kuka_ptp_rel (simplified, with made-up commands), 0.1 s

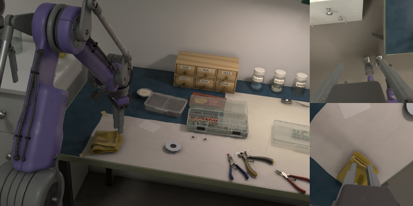R joints 5 28 127 1 82 44, 472 -224 63, 0 0 -100, -76 -65 0, 22. L joints -3 6 103 0 82 3, 427 151 230, 0 0 -100, 0 -100 0, 80. Torso joints 287. Camera -555 -506 838, 84 13 -53, 18 -98 5

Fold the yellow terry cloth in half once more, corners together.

R: PTP_REL {A1 -0.06, A2 0.77, A3 0.85, A4 -0.03, A5 0.00, A6 2.48}
